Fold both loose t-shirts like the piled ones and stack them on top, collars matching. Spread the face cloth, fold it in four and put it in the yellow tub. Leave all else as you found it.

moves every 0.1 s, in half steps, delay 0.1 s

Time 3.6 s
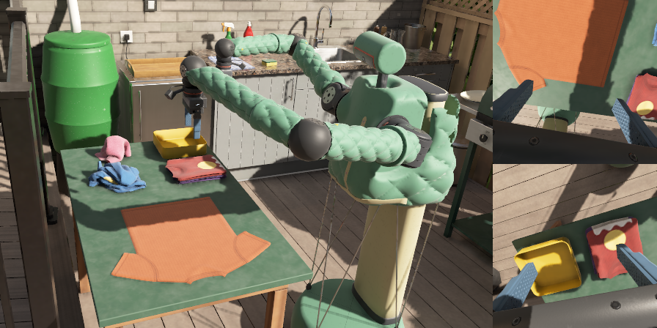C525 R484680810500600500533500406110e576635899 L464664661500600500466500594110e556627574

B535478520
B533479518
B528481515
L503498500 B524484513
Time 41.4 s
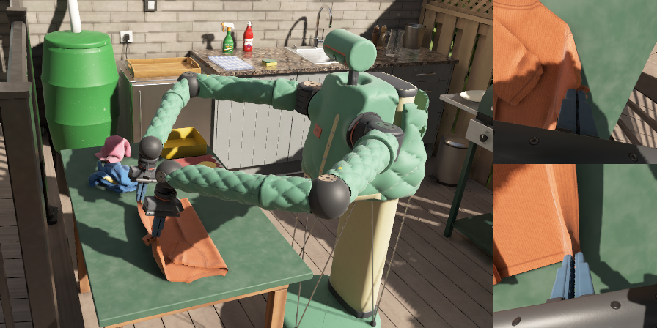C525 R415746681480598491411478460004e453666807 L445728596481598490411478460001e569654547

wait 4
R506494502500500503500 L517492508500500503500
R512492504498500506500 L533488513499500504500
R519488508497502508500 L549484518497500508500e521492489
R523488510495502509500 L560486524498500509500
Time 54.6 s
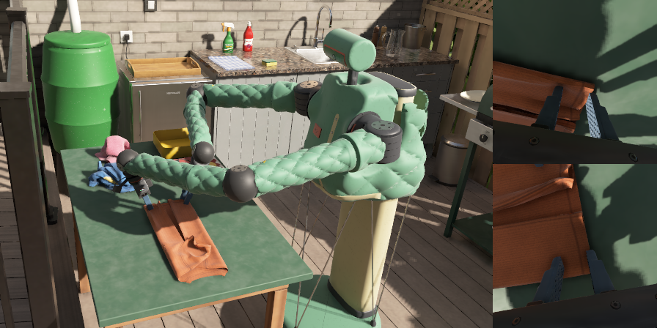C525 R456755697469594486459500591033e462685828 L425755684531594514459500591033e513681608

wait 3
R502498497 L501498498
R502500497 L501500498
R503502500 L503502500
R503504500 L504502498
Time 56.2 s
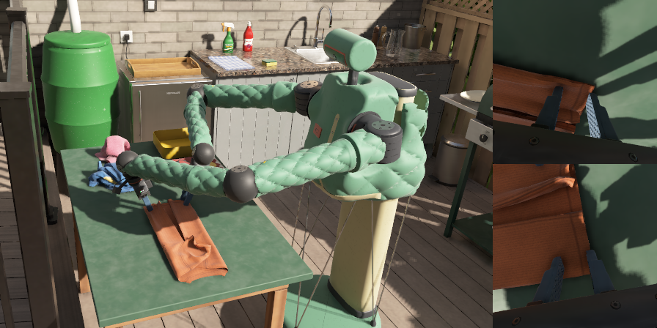C525 R457756697468594486459500591033e462686828 L425756683532594514459500591028e513682608

R505502494 L505500494
R505502494500500500494 L506500492499500502494
R505502494 L506502492
R505502494498502499494 L505502494500500500494
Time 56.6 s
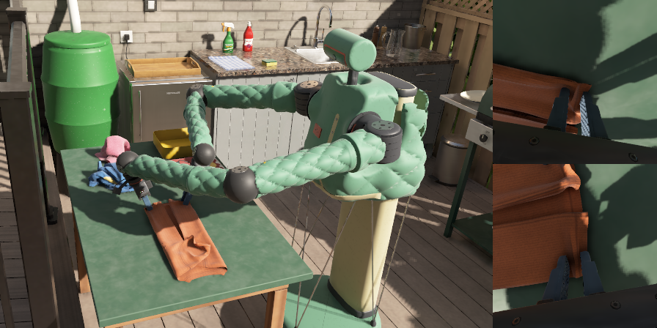C525 R457756696468594486459500591017e461686827 L425756683531594514459500591017e514682607

R505502494 L507500495
R504502495500500500496 L507502495500500500496
R505502494 L506502492
R505502494 L507500495500500500495
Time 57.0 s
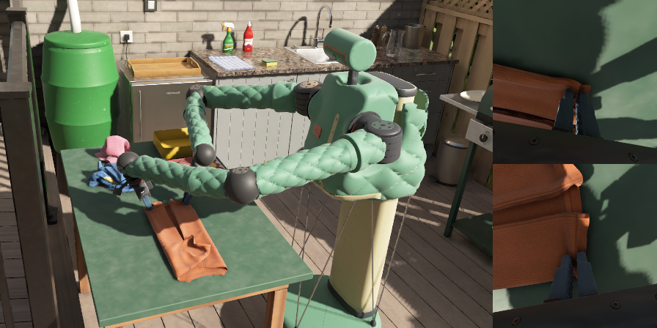C525 R457756695468594486459500591008e461687826 L425756681531594514459500591006e514682606

R505502494 L508502493
R504502495
hold
hold
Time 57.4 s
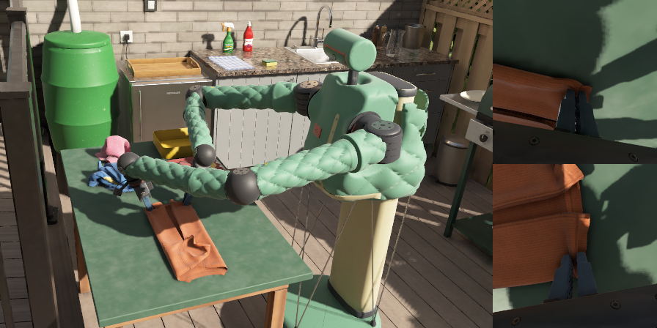C525 R458756694468594486459500591008e461687825 L426756681531594514459500591003e515682605

L504500498
hold
R502504497
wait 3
R504486498503500500500 L505484497
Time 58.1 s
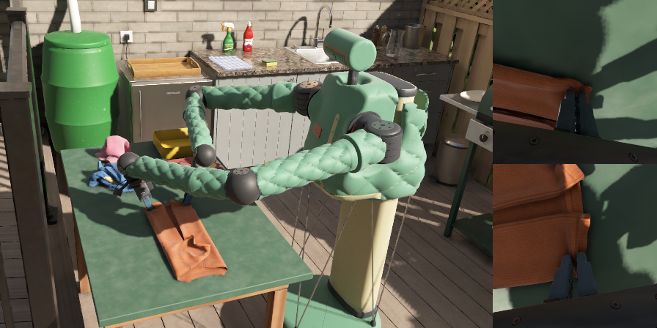C525 R458756693468594486459500591008e461687824 L426756681531594514459500591003e515682605

R504466495 L505464494502500501500
R506444489504500501500 L506440489505500504500
R510430485506500502500 L510428485508500503500
R514424476509500502500e479464463 L515424478508500503500
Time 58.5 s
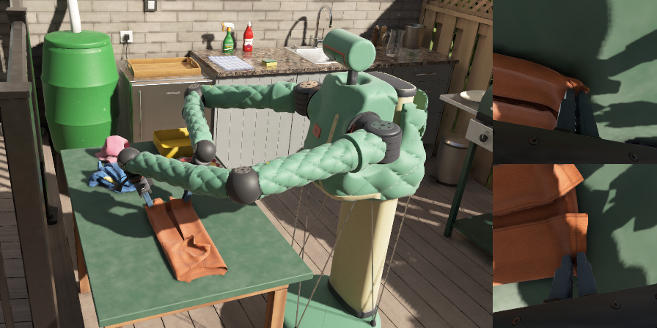C525 R458748692468594488459497591008e460684823 L427748679530594516459497591003e516679602

R514430470509500502500 L516430470506500502500
R515434461506500502500 L517434462506500502500
R518440458506500502500 L518438458506500502500
R522442453506500502500 L522442453506500502500
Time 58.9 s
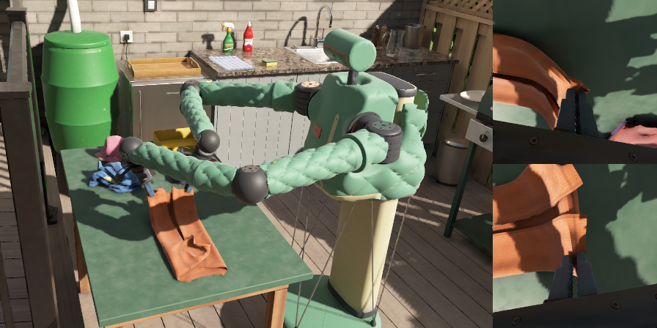C525 R461735686466594492459493591008e456677814 L429734673528594520459492591003e520674593

R524446447508500503500 L525444449506500502500
R526452444508500503500e481476418 L526452444506500502500
R526456441506500502500e484480421 L526456441506500502500
R526460439505500504500e486482418 L526460439506500502500
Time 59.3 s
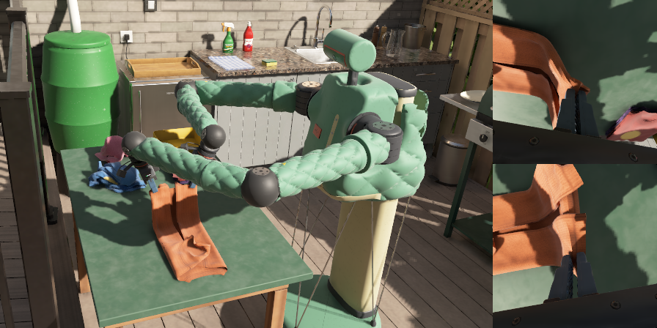C525 R466725675465593497459487590008e452672799 L434724662526593524459488591003e527670583

R527466440505500504500e490488416 L527464440506500502500
R526472441506500502500e491488421 L527472443504500501500
R523474445 L525474446504500501500e526496470
R519484456503500502500 L521484458504500501500
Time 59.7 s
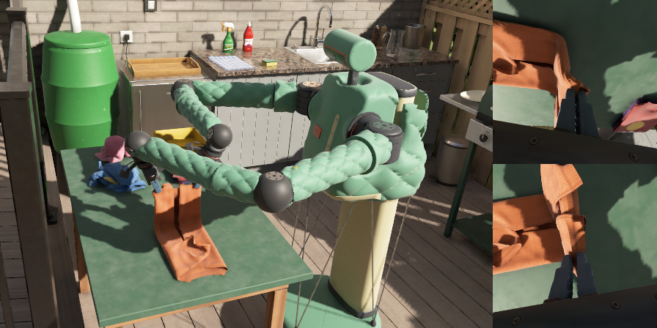C525 R471718663463593500459483590007e450667783 L439718650525593528460484590003e535667573

R514486470 L515484468
R511496486 L510496485
hold
hold
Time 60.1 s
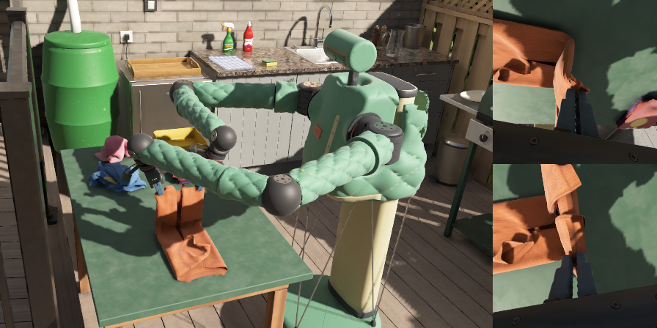C525 R473717657462592502460482590007e449665774 L442716644524592529460482590003e540666568

R500496503
hold
hold
L503496502
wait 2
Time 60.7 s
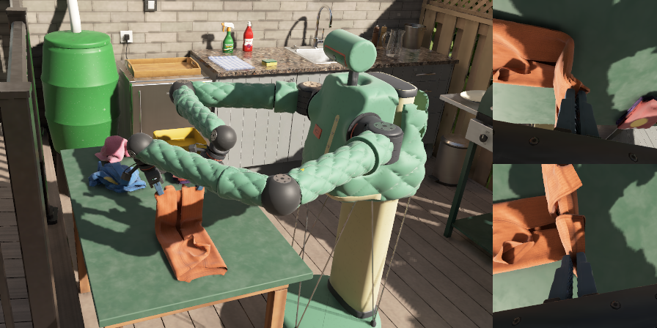C525 R473716657462592501460482590007e449665774 L442716644524592529460482590003e540666568

hold
R510494485503500500500 L508494486502500501500
R516490467 L515490468503500502500
R525488449504500501500e502456436 L523488449506500502500
R529490441505500504500e506452421 L526490439506500502500
